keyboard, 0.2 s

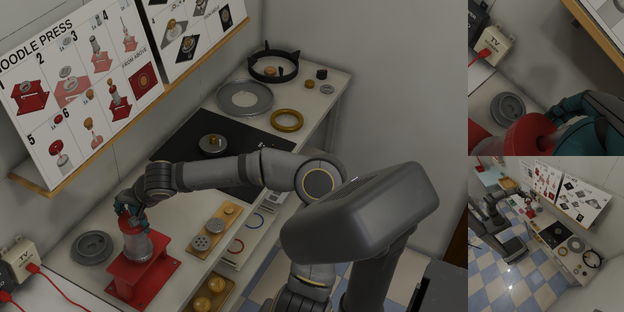R -230 961 808, 2 100 0, -77 1 64, 74, tips 13 -4 104, 17 82 105, 4 82 105. Base. Camera 1186, 0 69 73, 100 0 0

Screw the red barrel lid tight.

> r1 q23
